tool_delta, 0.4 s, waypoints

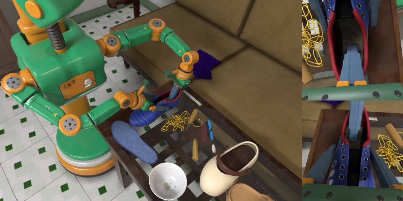R 48 780 643, 66 60 45, 56 0 -83, 73. L 95 801 675, -30 94 -18, -54 -1 84, 0. Camera 1273, 0 77 64, 100 -1 0

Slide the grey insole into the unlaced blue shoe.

R500500500500500500490 L512498506501507500500
